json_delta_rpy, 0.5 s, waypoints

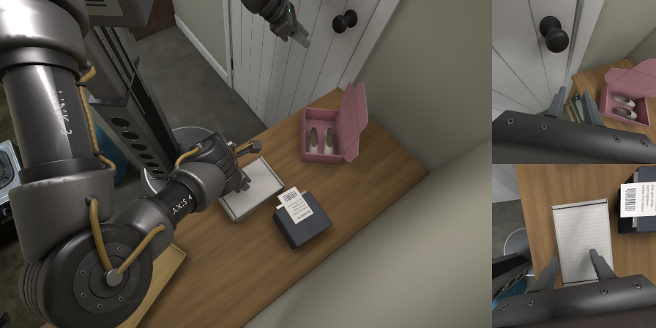R 309 -340 101, 23 14 -96, 67 -74 6, 58. L 496 86 214, 75 4 -66, 6 -100 0, 30. Base. Camera 329 -600 767, 0 42 -91, 100 4 2

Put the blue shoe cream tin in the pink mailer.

{"right": {"position": {"x": -171.2, "y": -111.2, "z": -0.6}, "rotation": {"roll": -0.8, "pitch": -2.7, "yaw": -30.4}}, "left": {"position": {"x": -0.2, "y": -0.2, "z": 0.0}}}
